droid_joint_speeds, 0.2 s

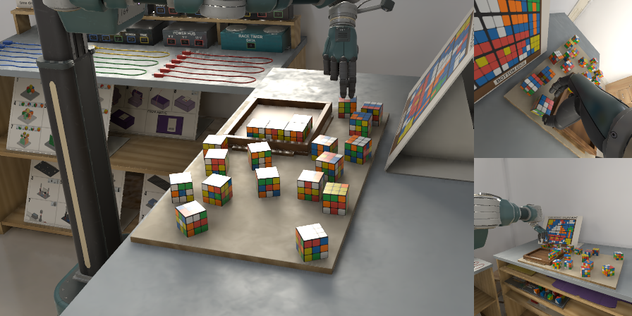R joints 85 -12 -99 43 64 -106 132, 625 69 82, 0 0 -100, 20 -98 0, 51, tips 15 14 124, 24 80 125, 6 80 126, -10 40 66, -21 39 60. Torso joints 641. Base. Camera 942 -1360 657, -35 82 -46, 93 36 -6

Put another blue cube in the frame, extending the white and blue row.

[-0.13, -0.03, -0.03, -0.09, -0.08, 0.10, 0.00, 0.47, 0.000, 0.000, 0.000, 0.000, 0.000, 0.000, 0.000, 0.000, 0.000, 0.000, 0.000, 0.000, 0.000, 0.000, 0.000, 0.000, 0.000, 0.000, 0.00]
